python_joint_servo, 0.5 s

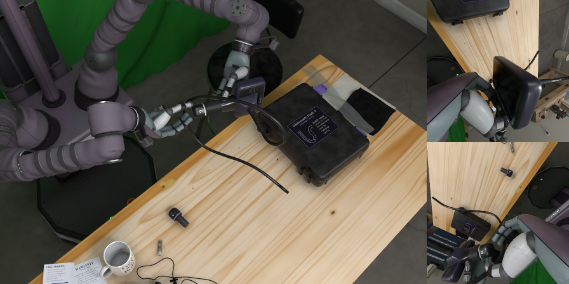R joints 11 53 79 63 141 -75 -30, 585 160 427, 15 98 -11, -9 -9 -99, 45, tips 15 12 140, 24 72 141, 6 72 141, -9 32 70, -22 32 63. L joints 17 15 10 63 27 85 95, 621 264 414, 32 -95 -4, -12 -8 99, 27, tips 19 -22 139, 15 -65 142, 3 -62 141, -12 -50 134, -27 -57 121. Torso joints 520. Camera 1139 -265 1428, -37 35 -86, 68 73 1
right.servo_j([0.200, 0.928, 1.383, 1.091, 2.468, -1.308, -0.529])
right.gripper.move(0.045)
right.move_thumb(0.015, 0.012, 0.140)
right.move_index(0.024, 0.072, 0.141)
right.move_middle(0.006, 0.072, 0.141)
right.move_ring(-0.009, 0.032, 0.070)
right.move_little(-0.022, 0.032, 0.063)
left.servo_j([0.293, 0.269, 0.178, 1.101, 0.467, 1.480, 1.657])
left.gripper.move(0.027)
left.move_thumb(0.019, -0.022, 0.139)
left.move_index(0.015, -0.065, 0.142)
left.move_middle(0.003, -0.062, 0.141)
left.move_ring(-0.012, -0.050, 0.134)
left.move_little(-0.027, -0.057, 0.121)
torso.move(0.520)

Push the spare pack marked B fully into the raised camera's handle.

right.servo_j([0.061, 0.992, 1.320, 0.899, 2.490, -1.414, -0.577])
right.move_middle(0.006, 0.072, 0.140)
right.move_ring(-0.009, 0.032, 0.071)
left.servo_j([0.294, 0.267, 0.178, 1.103, 0.468, 1.478, 1.652])
left.gripper.move(0.012)
left.move_thumb(0.014, -0.065, 0.121)
left.move_index(0.019, -0.030, 0.125)
left.move_middle(0.005, -0.044, 0.133)
